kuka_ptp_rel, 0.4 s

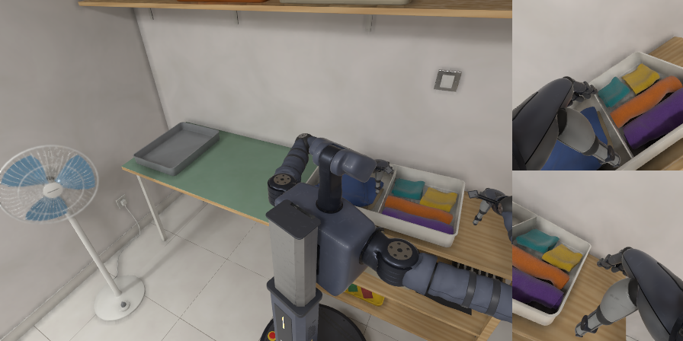R joints 93 77 -82 113 87 -47 24, 547 -281 1003, 18 27 -94, 92 29 26, 96, tips 15 -12 123, 21 101 126, 4 106 125, -12 107 121, -27 102 103. L joints 88 31 -75 133 46 -104 101, 468 41 1002, 26 -18 -95, -96 -13 -24, 96, tips 15 12 123, 21 -106 124, 4 -106 125, -13 -107 121, -28 -101 104. Torso joints 597. Base. Camera -549 -437 1880, 49 63 -60, 75 -66 -9

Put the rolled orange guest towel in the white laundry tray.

END
